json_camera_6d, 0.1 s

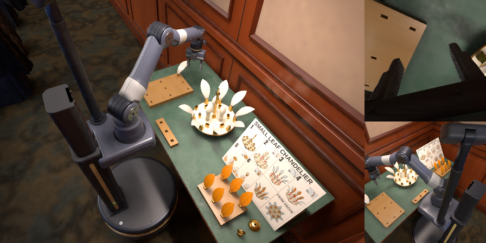R 76 -335 1455, -4 70 71, 94 27 -21, 67. Base. Camera 1096, 1 -63 -78
{"arm": {"position": [0.076, -0.335, 1.455], "rotation": [0.339, -0.661, 0.670, 0.940, 0.268, -0.211], "gripper": 0.067}, "base": [0.000, 0.000, 0.000]}

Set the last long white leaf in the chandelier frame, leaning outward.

{"arm": {"position": [0.049, -0.374, 1.496], "rotation": [0.584, -0.563, 0.585, 0.809, 0.461, -0.364], "gripper": 0.067}, "base": [0.000, 0.000, 0.000]}
